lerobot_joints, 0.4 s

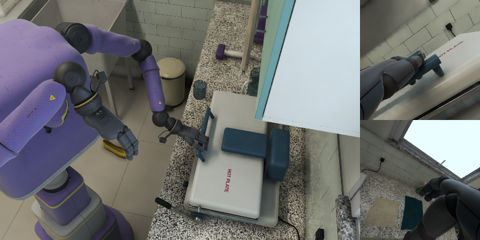R joints 107 6 -70 81 67 -103 69, 488 12 668, 0 0 -100, 100 0 0, 83, tips 17 -11 104, 26 92 107, 7 92 107. L joints 20 58 -64 92 -27 -50 120, 460 429 172, 43 7 -90, -79 -45 -42, 0, tips 58 -80 69, 26 -79 102, 7 -79 102. Torso joints 676. Camera 938 -319 1383, -40 52 -76, 79 62 1
{"right_j1.pos": 106.5, "right_j2.pos": 6.2, "right_j3.pos": -70.5, "right_j4.pos": 81.4, "right_j5.pos": 66.7, "right_j6.pos": -102.9, "right_j7.pos": 69.1, "right_grip.pos": 100, "right_thumb_x.pos": 16.7, "right_thumb_y.pos": -10.8, "right_thumb_z.pos": 104.2, "right_index_x.pos": 26.3, "right_index_y.pos": 91.7, "right_index_z.pos": 106.6, "right_middle_x.pos": 7.2, "right_middle_y.pos": 91.7, "right_middle_z.pos": 106.6, "left_j1.pos": 20.4, "left_j2.pos": 58.3, "left_j3.pos": -63.6, "left_j4.pos": 92.1, "left_j5.pos": -27.0, "left_j6.pos": -50.3, "left_j7.pos": 120.1, "left_grip.pos": 0, "left_thumb_x.pos": 58.4, "left_thumb_y.pos": -79.9, "left_thumb_z.pos": 69.5, "left_index_x.pos": 26.3, "left_index_y.pos": -78.6, "left_index_z.pos": 101.8, "left_middle_x.pos": 7.2, "left_middle_y.pos": -78.6, "left_middle_z.pos": 101.8, "t1.pos": 676.1}

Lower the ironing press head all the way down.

{"right_j1.pos": 106.6, "right_j2.pos": 6.3, "right_j3.pos": -70.4, "right_j4.pos": 82.0, "right_j5.pos": 66.8, "right_j6.pos": -103.1, "right_j7.pos": 69.4, "right_grip.pos": 100, "right_thumb_x.pos": 16.7, "right_thumb_y.pos": -10.8, "right_thumb_z.pos": 104.2, "right_index_x.pos": 26.3, "right_index_y.pos": 91.7, "right_index_z.pos": 106.6, "right_middle_x.pos": 7.2, "right_middle_y.pos": 91.7, "right_middle_z.pos": 106.6, "left_j1.pos": 21.6, "left_j2.pos": 65.3, "left_j3.pos": -66.3, "left_j4.pos": 111.9, "left_j5.pos": -19.9, "left_j6.pos": -58.8, "left_j7.pos": 113.9, "left_grip.pos": 0, "left_thumb_x.pos": 59.3, "left_thumb_y.pos": -80.6, "left_thumb_z.pos": 68.4, "left_index_x.pos": 26.3, "left_index_y.pos": -78.7, "left_index_z.pos": 101.8, "left_middle_x.pos": 7.2, "left_middle_y.pos": -78.7, "left_middle_z.pos": 101.8, "t1.pos": 676.8}
